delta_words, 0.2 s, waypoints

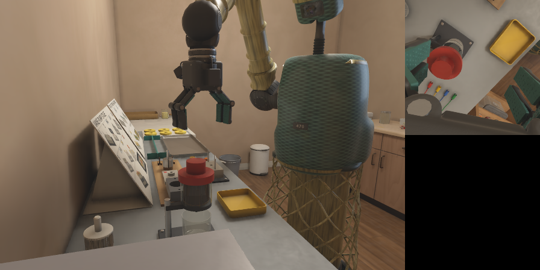R 1 104 607, 1 100 1, 84 -1 54, 112. Base. Camera 365, 0 21 98, 100 0 0

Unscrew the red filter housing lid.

R left 14 down 8 near 39 cw 27 B500500500
